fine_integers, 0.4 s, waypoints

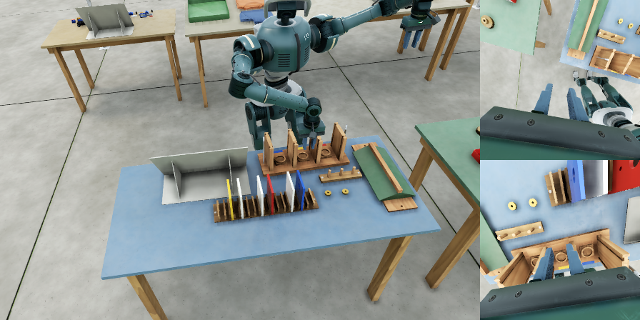R 476 -146 217, 0 0 -100, -33 -95 0, 26. L 431 380 529, 0 0 -100, -30 -95 -1, 30. Base. Camera 1333 -864 1203, -66 29 -69, 45 89 -5
47643,-14580,21741,-30940,5174,10,2551,43125,38018,52933,-31000,4794,-48,2951,0,0,0

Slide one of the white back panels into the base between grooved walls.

56513,-27812,21201,-30978,5370,44,2552,43124,38012,52878,-30997,4790,-37,2951,19,-12,-5
